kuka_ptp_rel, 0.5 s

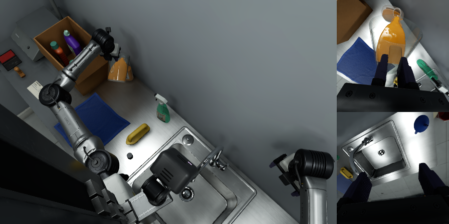R joints 127 26 -107 79 -57 97 -130, 550 -140 550, 0 0 -100, 0 -100 0, 94. L joints 99 103 -86 87 81 -92 -147, 303 757 352, 14 16 -98, 78 -62 1, 22. Torso joints 512. Base. Camera 156 -99 1386, 20 39 -90, 86 -50 -2

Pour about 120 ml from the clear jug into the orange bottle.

R: PTP_REL {A1 0.00, A2 -0.03, A3 0.00, A4 -0.05, A5 0.00, A6 0.00, A7 -0.02}
L: PTP_REL {A1 -0.14, A2 -1.39, A3 0.62, A4 -2.38, A5 0.48, A6 -1.80, A7 -1.03}
L: GRIP(0.0)
